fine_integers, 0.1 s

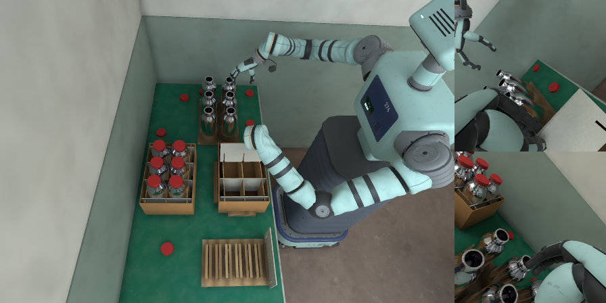R 500 -286 311, 0 0 -100, 100 -1 0, 60, tips 13 3 105, 20 75 105, 5 76 105. L 482 4 262, 0 0 -100, 1 100 0, 0, tips 12 -32 105, 20 -44 106, 5 -44 106. Base. Camera 640 567 1086, -7 -54 -84, -100 3 6
49987,-28567,31119,22301,22102,-14,6031,1267,265,10481,1970,7530,10514,545,7582,10536,48191,384,26239,83,31412,-71,0,1217,-3205,10454,1980,-4369,10566,508,-4384,10586,0,0,0

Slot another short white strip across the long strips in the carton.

49998,-28591,31108,22297,22096,-24,6010,1283,350,10474,1966,7500,10503,542,7598,10538,47960,427,25483,83,31061,-586,29,1263,-3908,10247,1888,-3995,10433,529,-4015,10418,2,1,4
